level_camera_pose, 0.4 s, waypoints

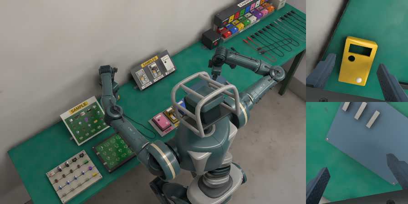R 303 1344 1178, -2 97 25, -14 25 -96, 96. L -292 1427 1094, 0 100 0, 80 1 -61, 70. Base. Camera 1474, -3 81 59, 100 3 0
R576836544498597525486525404096 L427857524500600500580501439070 B500500500

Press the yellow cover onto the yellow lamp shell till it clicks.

L426862522500600501580500439070
